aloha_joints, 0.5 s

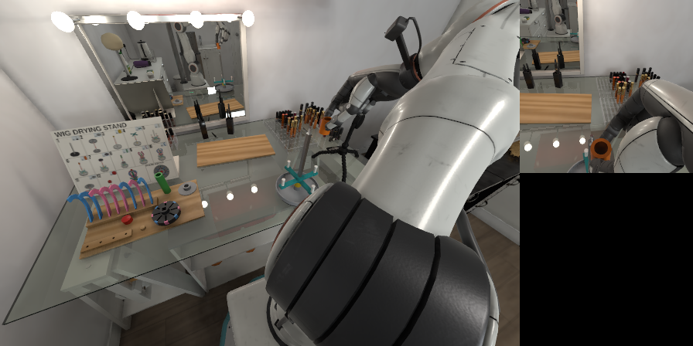R joints 63 -16 97 13 99 -58, 398 -232 388, 22 44 -87, 90 -43 1, 11, tips 22 44 176, 23 89 178, 10 64 89, -14 61 79, -31 60 72. Torso joints 317. Base. Camera 17 128 632, 68 -25 -69, -34 -94 0
[1.105, -0.274, 1.694, 0.236, 1.727, -1.009, 0.08, 0.022, 0.044, 0.176, 0.023, 0.089, 0.178, 0.010, 0.064, 0.089, -0.014, 0.061, 0.079, -0.031, 0.060, 0.072, 0.317, 0.000, 0.000, 0.000]

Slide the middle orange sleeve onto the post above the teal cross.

[1.039, -0.141, 1.570, 0.242, 1.676, -0.961, 0.00, 0.026, 0.075, 0.165, 0.027, 0.059, 0.167, 0.010, 0.064, 0.089, -0.014, 0.061, 0.079, -0.031, 0.060, 0.072, 0.317, 0.000, 0.000, 0.000]
